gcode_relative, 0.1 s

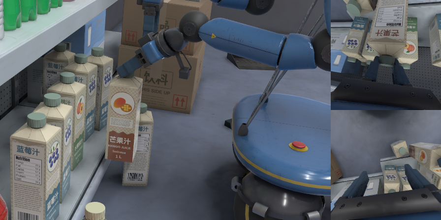R 520 -116 450, 0 0 -100, 0 100 0, 94. L 548 85 393, 73 -20 -65, 27 96 0, 35. Camera 341 1269 781, 7 -92 -38, -99 -12 11

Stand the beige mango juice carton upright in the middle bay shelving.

T1 G91 G1 X0.1 Y0.1 Z0.0
T2 G91 G1 X13.7 Y-5.8 Z-1.3 A0.0 B0.0 C0.0 S0.7
